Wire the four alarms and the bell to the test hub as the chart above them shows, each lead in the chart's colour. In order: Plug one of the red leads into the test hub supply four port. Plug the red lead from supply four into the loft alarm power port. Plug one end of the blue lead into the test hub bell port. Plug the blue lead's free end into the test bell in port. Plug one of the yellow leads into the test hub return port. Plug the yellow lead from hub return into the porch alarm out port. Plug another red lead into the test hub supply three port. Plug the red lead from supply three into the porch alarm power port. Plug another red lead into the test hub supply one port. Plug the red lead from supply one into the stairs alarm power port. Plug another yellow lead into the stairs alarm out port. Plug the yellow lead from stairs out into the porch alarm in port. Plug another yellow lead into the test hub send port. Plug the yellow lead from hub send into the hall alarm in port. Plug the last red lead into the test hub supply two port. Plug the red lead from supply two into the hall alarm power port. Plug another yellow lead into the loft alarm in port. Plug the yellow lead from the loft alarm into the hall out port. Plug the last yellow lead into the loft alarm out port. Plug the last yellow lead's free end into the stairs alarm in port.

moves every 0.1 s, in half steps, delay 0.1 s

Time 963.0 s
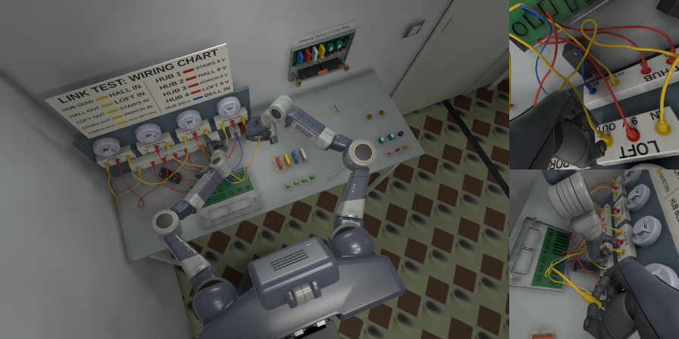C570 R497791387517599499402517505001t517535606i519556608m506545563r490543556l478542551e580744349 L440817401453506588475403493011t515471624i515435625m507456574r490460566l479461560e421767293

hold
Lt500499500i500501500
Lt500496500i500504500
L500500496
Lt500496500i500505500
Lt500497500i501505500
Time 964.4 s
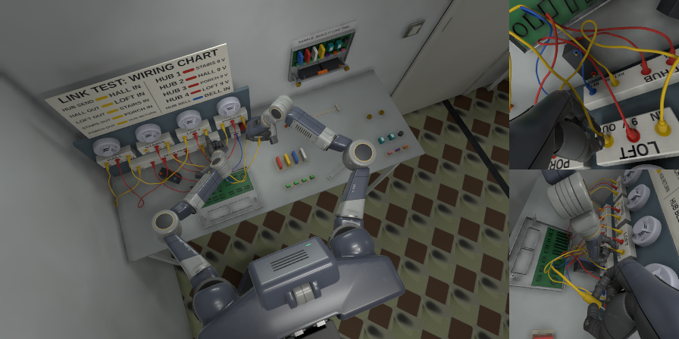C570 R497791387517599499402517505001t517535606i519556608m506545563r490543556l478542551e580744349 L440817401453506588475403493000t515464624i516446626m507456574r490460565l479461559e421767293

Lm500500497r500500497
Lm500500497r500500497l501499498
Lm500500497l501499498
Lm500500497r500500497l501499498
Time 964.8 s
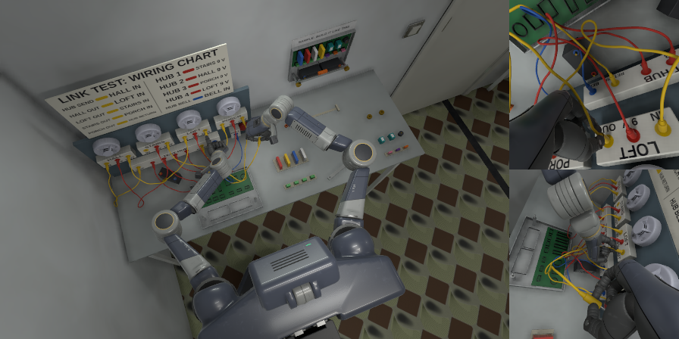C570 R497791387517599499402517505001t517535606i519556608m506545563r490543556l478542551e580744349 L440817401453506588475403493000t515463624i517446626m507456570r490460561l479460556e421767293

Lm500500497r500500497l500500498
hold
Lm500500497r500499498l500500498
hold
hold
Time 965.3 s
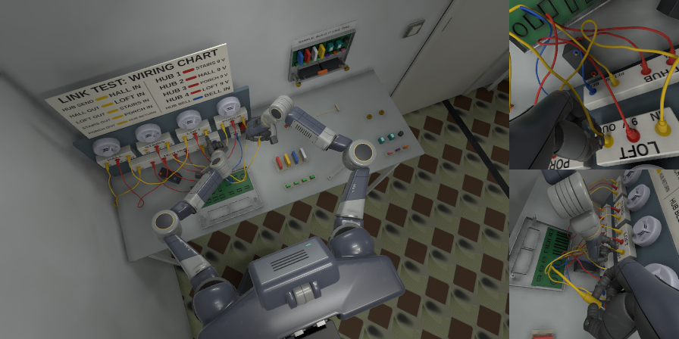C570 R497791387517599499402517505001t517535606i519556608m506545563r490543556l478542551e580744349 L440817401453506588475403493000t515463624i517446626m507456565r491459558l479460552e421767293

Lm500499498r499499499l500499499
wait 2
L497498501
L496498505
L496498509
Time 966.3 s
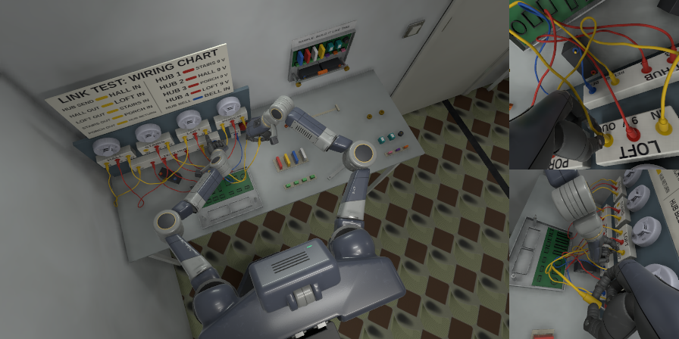C570 R497791386517599499402517505001t517535606i519556608m506545563r490543556l478542551e580744349 L440817403453506588475403493000t515463624i517446626m507455563r490458557l478459552e422767294

L489498517
hold
hold
hold
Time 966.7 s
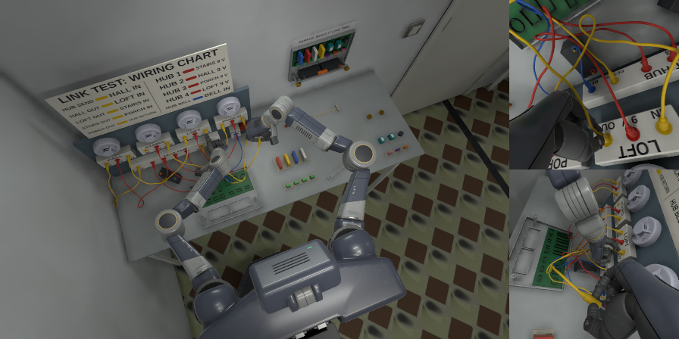C570 R497791386517599499402517505001t517535606i519556608m506545563r490543556l478542551e579744349 L440817403453506588475403493000t515463624i517446626m507455563r490458557l478459552e423768295

hold
L493498506
L496498499t501492498m500501501
L500498496
L500498494
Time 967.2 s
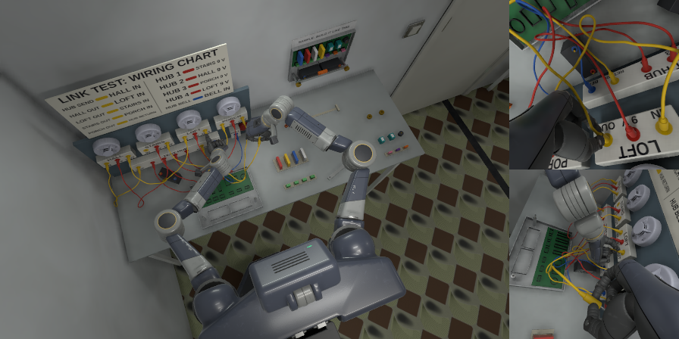C570 R497791387517599499402517505001t517535606i519556608m506545563r490543556l478542551e579744349 L440817403453506588475403493000t515463624i517446626m507455564r490458557l478459552e422768294

hold
hold
hold
hold
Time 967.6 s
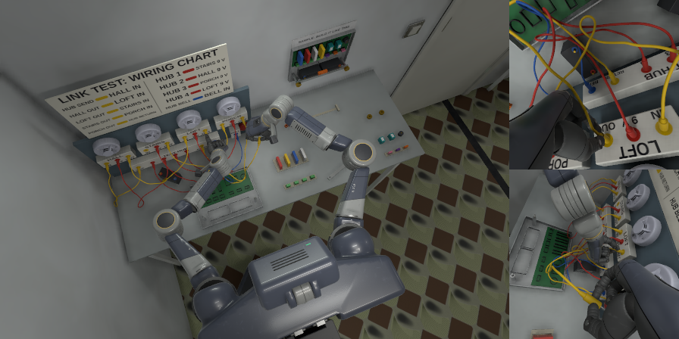C570 R497791387517599499402517505001t517535606i519556608m506545563r490543556l478542551e580744349 L440817403453506588475403493000t515463625i517446626m507456564r490458557l478459552e422768294

hold
Lt501491497m500499500r500499500
Lt501496498i500504498m500500502r500500501l500500501
Lt501505499i499493499m500500506r500503503l501502503
Lt500511500i498487499m499501509r500501505l500501504
Lt500511501i498486500m500502505r500501504
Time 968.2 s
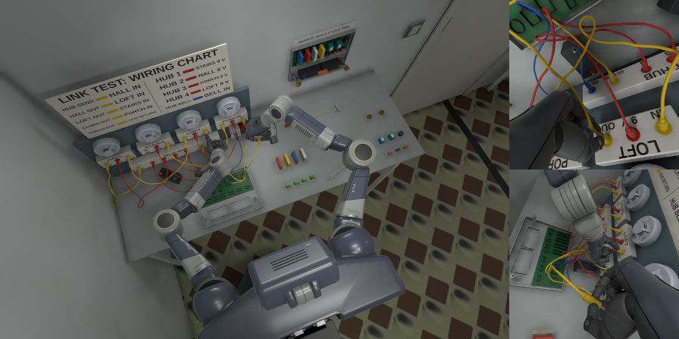C570 R497791387517599499402517505001t517535606i519556608m506545563r490543556l478542551e580744349 L440817403453505588475403493001t515465624i516443625m507456568r490460559l479460554e422767294

Li499490500m500501504r500500503l500500502
Lt500503500i500496500m500500502r500500502l500500502
Lr500500502
Lr500500502l500500502
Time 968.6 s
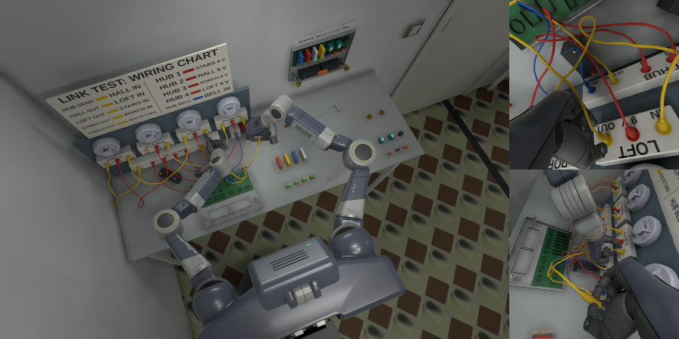C570 R497791387517599499402517505001t517535606i519556608m506545563r490543556l478542551e580744349 L440817403453505588475403493016t515475625i515432625m507457573r490460563l478460556e422767294

L504498491r500500502
L510498480r500500502
L520494467l501500501
L529490454
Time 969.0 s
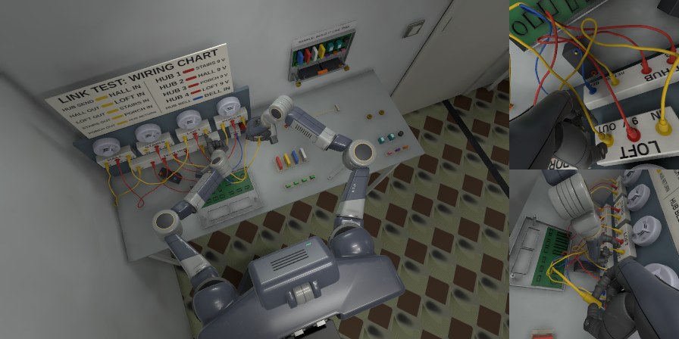C570 R497791387517599499402517505001t517535606i519556608m506545563r490543556l478542551e580744349 L441817400453506588475403493016t515475624i515431625m506457574r490460565l478460558e420768293

L538484444e487490490
L541476435l500501501e482484486
L538464427502504501500e476484480
R499498497 L531454422502508501500e470478473
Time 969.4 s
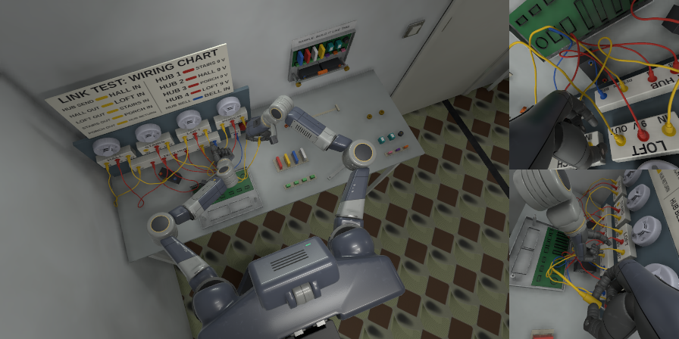C570 R497791387517599499402517505001t517535606i519556608m506545563r490543556l478542551e580744349 L450813387454505589475403493016t515475624i515431625m506457574r490460566l479461559e415765289

R488500502500496500500 L525446417502512501500
R475502509500492500500 L520440413504514501500
R452506522498486499500 L516438412504516501500
R434510530498480499500 L516438412504516501500
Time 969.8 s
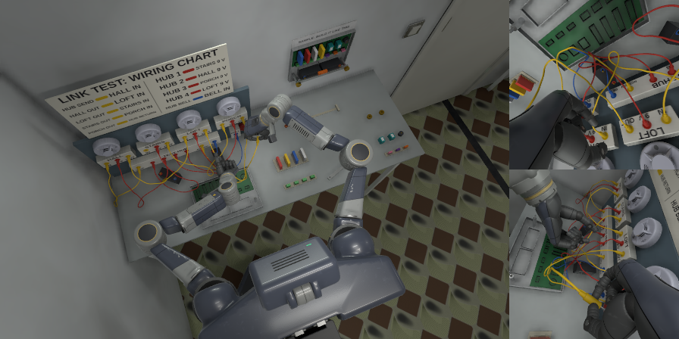C570 R493792389517599499401517501001t517535606i519556608m506545563r490543556l478542551e571746350 L456801369463503593475403494016t515475624i515431625m506457574r490460566l478461560e407758279

R426512524498476499500t501505498i502493496 L517440414504516501500
R429512510498476499500t501507497i502491495 L518442419504516501500
R444510479500476500500t501508496i502490494 L530450430504514501500
R456510448500476500500t501510495i501490493 L548460446502510501500
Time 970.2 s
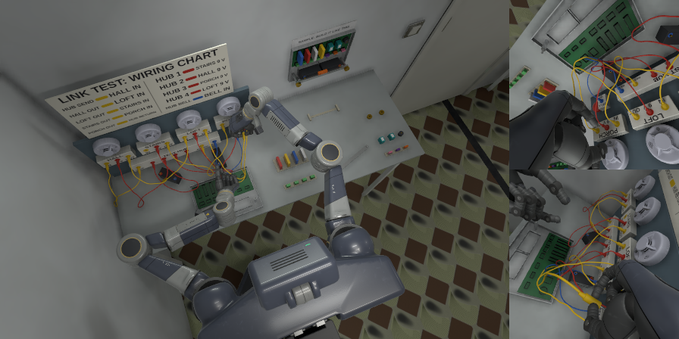C570 R479794394518598499403517485001t517534606i520555608m506545563r490543556l478542551e551748349 L459790353474501597475403495016t515475624i515431625m506457574r490460566l478461560e402752270

R469510432500476500500t501509495i500490494e490504498 L572478475502506501500e527484552
R478510426497478501500t501505497i499494496e504504501 L592496502502504501500
R486508443497484501500e501502503 L595504517
R491506464497490501500t501504498i501494497e496504500 L586504517
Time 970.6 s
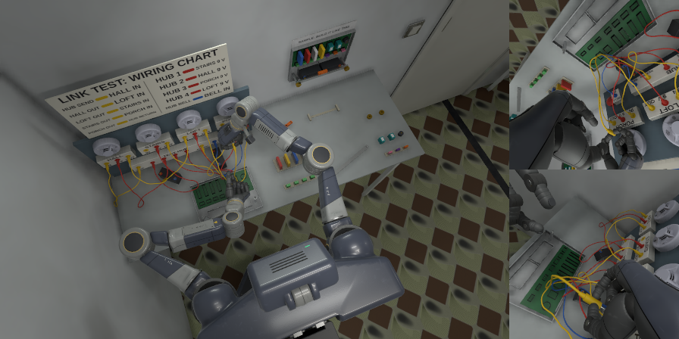C570 R470797379518598502408517466001t517535606i519555608m506545563r490543556l478542551e548749349 L476785347480500598475403495016t515475624i515431625m506457574r490460566l478461560e412750285

R495500481 L565502511
R498498488500498500500 L540498503
Ri501494496 L520498499
hold
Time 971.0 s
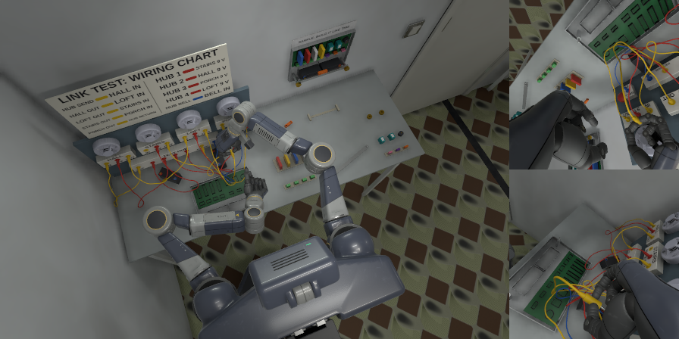C570 R469798376517598502409517463001t517534606i519556608m506545563r490543556l478542551e548750349 L488786350479500598475403495016t515475624i515431625m506457574r490460566l478461560e420750294

hold
hold
hold
hold
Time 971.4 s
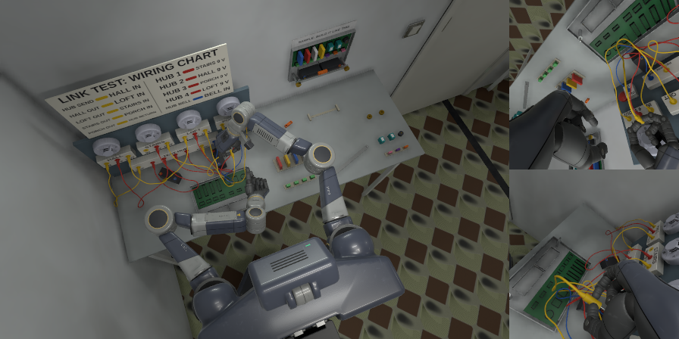C570 R469798376518598502409517462001t517534606i519555608m506545563r490543556l478542551e548750349 L488786350480500598475403495016t515475624i515431625m506457574r490460566l478461560e421751295

hold
R504496495
hold
L503500497
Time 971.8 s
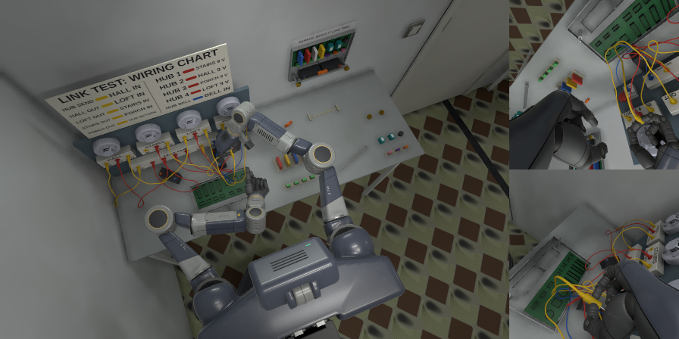C570 R469797375518598502409517462001t517534606i519555608m506545563r490543556l478542551e549749349 L488786350480500598475403495016t515475624i515431625m506457574r490460566l478461560e421751294

hold
R501500498
L501498498
hold
hold
